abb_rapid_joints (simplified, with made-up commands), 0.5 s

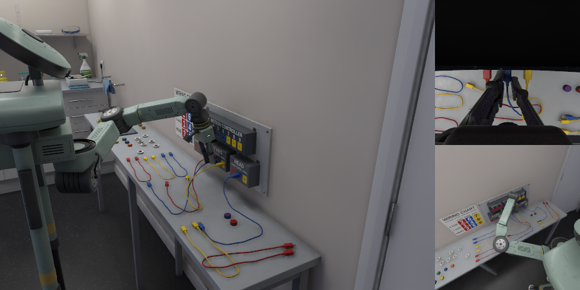R joints -66 102 71 106 85 95 132, 732 95 142, 25 3 -97, 10 -100 -1, 14. Torso joints 598. Base. Camera 212 -1123 678, 39 86 -34, 91 -41 1
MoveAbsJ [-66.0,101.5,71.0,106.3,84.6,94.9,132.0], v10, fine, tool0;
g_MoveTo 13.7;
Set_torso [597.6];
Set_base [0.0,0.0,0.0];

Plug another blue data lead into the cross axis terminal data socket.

MoveAbsJ [-65.8,101.4,71.1,106.0,85.1,94.4,132.4], v20, fine, tool0;
g_MoveTo 0.0;
